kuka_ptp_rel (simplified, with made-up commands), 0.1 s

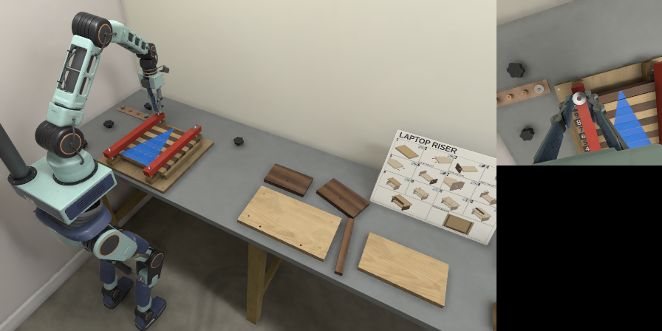R joints 2 36 16 94 -12 52 19, 552 85 125, 0 0 -100, -1 -100 0, 29. Torso joints 402. Base. Camera -403 -927 991, 64 34 -68, 48 -87 2

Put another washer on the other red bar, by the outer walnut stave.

PTP_REL {A1 0.08, A2 0.17, A3 0.10, A4 0.21, A5 -0.21, A6 -0.34, A7 0.18}
GRIP(18.8)
